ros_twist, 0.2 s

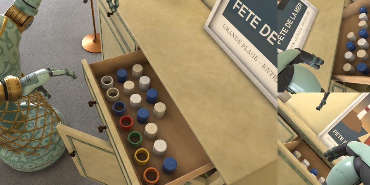R 390 -41 866, 33 43 -84, 54 65 54, 81, tips 13 -10 103, 18 89 104, 3 90 105. L 400 217 977, 0 0 -100, -100 0 0, 81, tips 13 10 103, 18 -89 104, 3 -89 105. Camera 706 -340 1401, -15 56 -82, 93 35 7

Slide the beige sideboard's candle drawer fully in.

right_twist: {linear: {x: -0.038, y: 0.073, z: -0.056}, angular: {x: 0.43, y: -0.38, z: 0.25}}
right_gripper: {position: 0.081}
right_thumb: {thumb_x: 0.000, thumb_y: 0.000, thumb_z: 0.000}
right_index: {index_x: 0.000, index_y: 0.000, index_z: 0.000}
right_middle: {middle_x: 0.000, middle_y: 0.000, middle_z: 0.000}
left_twist: {linear: {x: 0.000, y: 0.000, z: 0.000}, angular: {x: 0.00, y: 0.00, z: 0.00}}
left_gripper: {position: 0.081}
left_thumb: {thumb_x: 0.000, thumb_y: 0.000, thumb_z: 0.000}
left_index: {index_x: 0.000, index_y: 0.000, index_z: 0.000}
left_middle: {middle_x: 0.000, middle_y: 0.000, middle_z: 0.000}
